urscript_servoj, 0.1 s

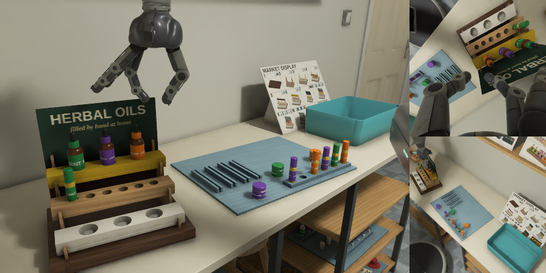R joints 23 30 26 92 -33 67 -27, 653 -35 307, 6 1 -100, 96 26 6, 28, tips 0 -27 176, 30 124 157, 0 25 178, -30 124 157. Torso joints 818. Base. Camera 297 629 475, 32 -89 -34, -94 -34 0
servoj([0.4073, 0.5296, 0.4608, 1.6075, -0.5755, 1.1773, -0.4656])
rq_move(207)
set_thumb([0.000, -0.027, 0.176])
set_index([0.030, 0.124, 0.157])
set_middle([0.000, 0.025, 0.178])
set_ring([-0.030, 0.124, 0.157])
set_torso([0.818])
set_base([0.000, 0.000, 0.0000])

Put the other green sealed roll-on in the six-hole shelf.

servoj([0.5087, 0.4697, 0.4571, 1.7082, -0.5318, 1.1315, -0.5478])
set_index([0.030, 0.124, 0.158])
set_middle([0.000, 0.026, 0.178])
set_ring([-0.030, 0.125, 0.157])
set_base([0.000, 0.000, -0.0002])
